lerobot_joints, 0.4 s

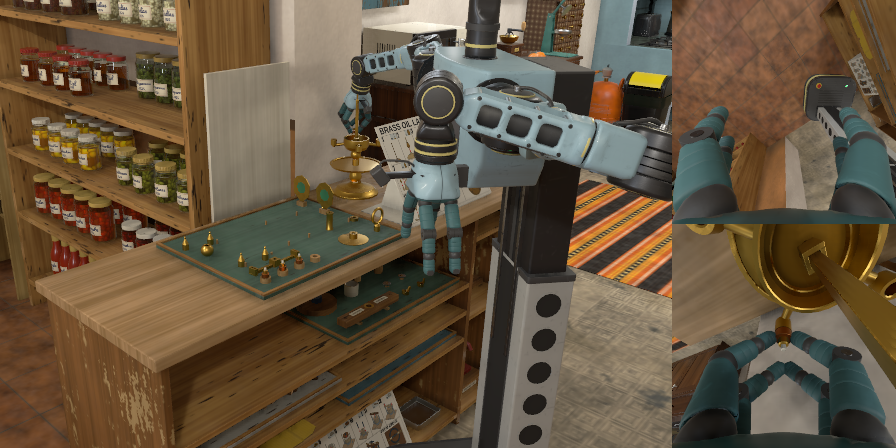R joints 82 109 -105 49 102 -55 -73, 144 -856 196, 10 -34 -93, 97 23 1, 13, tips 19 -15 131, 19 14 130, -19 6 127, -19 -5 128. L joints 93 116 -74 133 -78 105 -72, 263 428 336, 0 0 -100, 0 -100 0, 112, tips 19 66 131, 19 -66 131, -19 -66 131, -19 66 131. Torso joints 783. Base. Camera 552 1350 751, -15 -92 -37, -99 16 1
{"right_j1.pos": 82.0, "right_j2.pos": 108.5, "right_j3.pos": -104.6, "right_j4.pos": 48.8, "right_j5.pos": 101.6, "right_j6.pos": -54.8, "right_j7.pos": -73.2, "right_grip.pos": 11, "right_thumb_x.pos": 18.8, "right_thumb_y.pos": -14.8, "right_thumb_z.pos": 130.8, "right_index_x.pos": 18.6, "right_index_y.pos": 14.0, "right_index_z.pos": 130.1, "right_middle_x.pos": -18.6, "right_middle_y.pos": 6.1, "right_middle_z.pos": 127.4, "right_ring_x.pos": -18.6, "right_ring_y.pos": -5.3, "right_ring_z.pos": 127.6, "left_j1.pos": 93.1, "left_j2.pos": 115.6, "left_j3.pos": -74.0, "left_j4.pos": 132.7, "left_j5.pos": -78.0, "left_j6.pos": 104.7, "left_j7.pos": -71.5, "left_grip.pos": 100, "left_thumb_x.pos": 18.6, "left_thumb_y.pos": 66.1, "left_thumb_z.pos": 131.0, "left_index_x.pos": 18.6, "left_index_y.pos": -66.1, "left_index_z.pos": 131.0, "left_middle_x.pos": -18.6, "left_middle_y.pos": -66.1, "left_middle_z.pos": 131.0, "left_ring_x.pos": -18.6, "left_ring_y.pos": 66.1, "left_ring_z.pos": 131.0, "t1.pos": 782.6, "forward.pos": 0.0, "left.pos": 0.0, "turn_left.pos": 0.0}

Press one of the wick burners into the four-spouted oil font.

{"right_j1.pos": 81.9, "right_j2.pos": 108.6, "right_j3.pos": -103.9, "right_j4.pos": 48.8, "right_j5.pos": 101.4, "right_j6.pos": -55.4, "right_j7.pos": -73.2, "right_grip.pos": 39, "right_thumb_x.pos": 18.8, "right_thumb_y.pos": -32.0, "right_thumb_z.pos": 130.8, "right_index_x.pos": 18.6, "right_index_y.pos": 32.2, "right_index_z.pos": 130.3, "right_middle_x.pos": -18.6, "right_middle_y.pos": 26.2, "right_middle_z.pos": 130.5, "right_ring_x.pos": -18.6, "right_ring_y.pos": -26.2, "right_ring_z.pos": 130.7, "left_j1.pos": 93.0, "left_j2.pos": 115.6, "left_j3.pos": -74.0, "left_j4.pos": 132.7, "left_j5.pos": -78.0, "left_j6.pos": 104.6, "left_j7.pos": -71.5, "left_grip.pos": 100, "left_thumb_x.pos": 18.6, "left_thumb_y.pos": 66.1, "left_thumb_z.pos": 131.0, "left_index_x.pos": 18.6, "left_index_y.pos": -66.1, "left_index_z.pos": 131.0, "left_middle_x.pos": -18.6, "left_middle_y.pos": -66.1, "left_middle_z.pos": 131.0, "left_ring_x.pos": -18.6, "left_ring_y.pos": 66.2, "left_ring_z.pos": 131.0, "t1.pos": 782.6, "forward.pos": 0.0, "left.pos": -0.1, "turn_left.pos": 0.0}
